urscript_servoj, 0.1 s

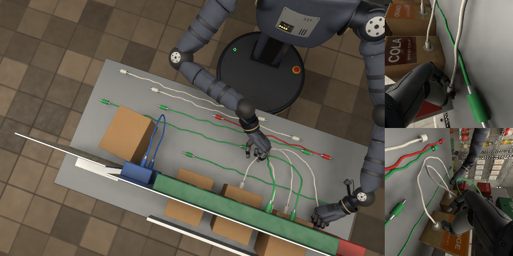R joints 57 26 -72 104 32 -48 -25, 578 37 121, 73 -1 -68, 1 100 0, 14, tips 16 26 124, 15 67 125, 7 43 74, -10 40 66, -21 39 60. L joints 51 39 -49 43 112 -38 -127, 736 388 12, 71 17 -68, -24 97 0, 5, tips 15 -32 123, 16 -60 124, 7 -43 67, -9 -40 59, -21 -39 54. Torso joints 608. Base. Camera 733 -136 1345, -15 -7 -99, -34 94 -2
servoj([0.9906, 0.4494, -1.2533, 1.8144, 0.5584, -0.8462, -0.4394]) # right
rq_move(218) # right
set_thumb([0.016, 0.026, 0.124]) # right
set_index([0.015, 0.067, 0.125]) # right
set_middle([0.007, 0.043, 0.074]) # right
set_ring([-0.010, 0.040, 0.066]) # right
set_little([-0.021, 0.039, 0.060]) # right
servoj([0.8906, 0.6862, -0.8603, 0.7542, 1.9572, -0.6717, -2.2122]) # left
rq_move(242) # left
set_thumb([0.015, -0.032, 0.123]) # left
set_index([0.016, -0.060, 0.124]) # left
set_middle([0.007, -0.043, 0.067]) # left
set_ring([-0.009, -0.040, 0.059]) # left
set_little([-0.021, -0.039, 0.054]) # left
set_torso([0.608])
set_base([0.000, 0.000, 0.0000])

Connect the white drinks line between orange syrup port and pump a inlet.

servoj([0.9914, 0.4479, -1.2536, 1.8113, 0.5602, -0.8455, -0.4404]) # right
rq_move(219) # right
set_index([0.016, 0.067, 0.125]) # right
set_ring([-0.010, 0.040, 0.065]) # right
set_little([-0.022, 0.039, 0.059]) # right
servoj([0.8920, 0.6798, -0.8594, 0.7406, 1.9583, -0.6755, -2.2202]) # left
rq_move(255) # left
set_thumb([0.017, -0.049, 0.118]) # left
set_index([0.019, -0.044, 0.118]) # left
set_middle([0.007, -0.043, 0.064]) # left
set_ring([-0.010, -0.040, 0.058]) # left
set_little([-0.021, -0.040, 0.052]) # left
